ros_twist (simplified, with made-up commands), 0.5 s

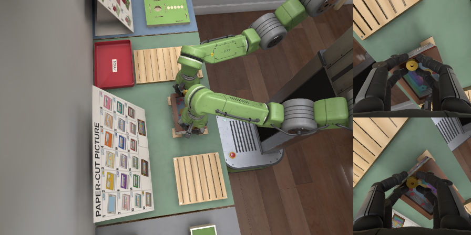R 486 -69 78, -2 0 -100, -75 66 1, 17, tips 19 -16 146, 18 16 146, -18 16 147, -18 -16 147. L 486 84 78, 0 1 -100, 87 -50 -1, 15, tips 19 16 147, 18 -15 147, -18 -16 147, -18 16 147. Base. Camera 624 349 941, -9 -34 -94, -99 13 5

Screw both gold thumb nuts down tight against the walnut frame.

right_twist: {linear: {x: 0.000, y: -0.001, z: 0.000}, angular: {x: 0.01, y: 0.01, z: 2.08}}
right_gripper: {position: 0.016}
right_thumb: {thumb_x: 0.000, thumb_y: 0.000, thumb_z: 0.000}
right_index: {index_x: 0.000, index_y: 0.000, index_z: 0.000}
right_middle: {middle_x: 0.000, middle_y: 0.000, middle_z: 0.000}
right_ring: {ring_x: 0.000, ring_y: 0.000, ring_z: 0.000}
left_twist: {linear: {x: 0.000, y: 0.001, z: 0.000}, angular: {x: 0.00, y: -0.01, z: 2.08}}
left_gripper: {position: 0.015}
left_thumb: {thumb_x: 0.000, thumb_y: 0.000, thumb_z: 0.000}
left_index: {index_x: 0.000, index_y: 0.000, index_z: 0.000}
left_middle: {middle_x: 0.000, middle_y: 0.000, middle_z: 0.000}
left_ring: {ring_x: 0.000, ring_y: 0.000, ring_z: 0.000}
cmd_vel: {linear: {x: 0.000, y: 0.000}, angular: {z: 0.000}}
